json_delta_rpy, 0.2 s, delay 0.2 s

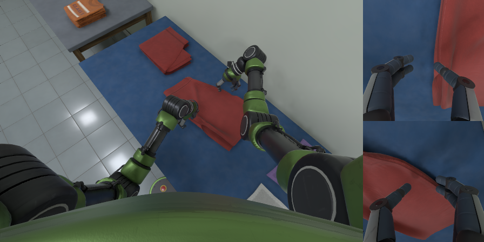R 637 -246 833, 0 0 -100, 14 -99 0, 50, tips 0 -34 146, 12 33 147, -12 33 147. L 441 -31 843, 0 0 -100, 64 -77 0, 41, tips 0 29 146, 12 -28 147, -12 -28 147. Base. Head 0 66. Camera 93 -1 1626, 40 0 -91, 0 -100 0

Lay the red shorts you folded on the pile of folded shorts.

{"right": {"position": {"x": -4.7, "y": -3.4, "z": -0.7}, "rotation": {"roll": 0.0, "pitch": 0.2, "yaw": 4.5}}, "left": {"position": {"x": 1.2, "y": -11.9, "z": -0.6}, "rotation": {"roll": -0.2, "pitch": 0.0, "yaw": -2.1}, "grip": 0.33}}
